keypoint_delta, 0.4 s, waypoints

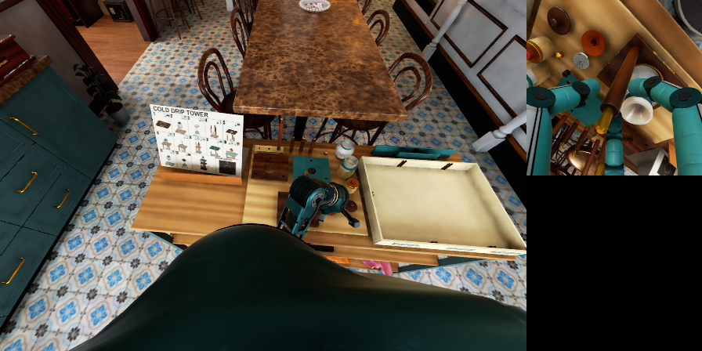R 211 618 260, 17 96 22, -98 19 -9, 35, tips 0 -26 152, 22 13 152, -22 13 152. Base. Head -11 59. Camera 824, 0 85 52, 100 0 0

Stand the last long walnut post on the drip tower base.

R497445507505498502496500500t500500500i500500500m500500500 B500500500
